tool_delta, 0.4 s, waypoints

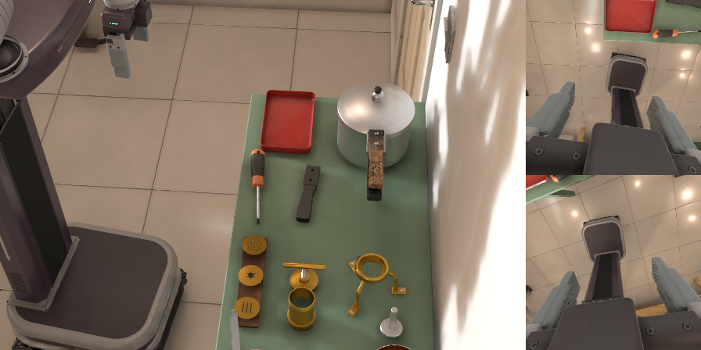R -266 1076 1220, 0 100 0, -23 0 -97, 94. L -73 1065 1531, 0 100 0, -23 0 -97, 94. Base. Camera 1534, -2 76 65, 100 2 0

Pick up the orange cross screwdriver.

R496499498500500500500 L496498498500500500500 B514494511
